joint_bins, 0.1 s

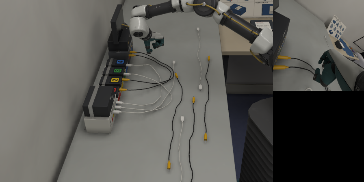R joints -37 136 51 -66 94 -63, 443 -603 925, -7 -2 -100, -77 -63 7, 7, tips 18 31 106, 18 63 108, 7 44 74, -10 40 66, -21 39 59. Torso joints 193. Base. Camera 811 799 1815, -14 -77 -62, -97 24 -8

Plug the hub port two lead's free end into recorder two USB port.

128 128 128 128 128 128 19 128 128 128 128 128 128 128 128 128 128 128 128 128 128 128 128 128 127 127
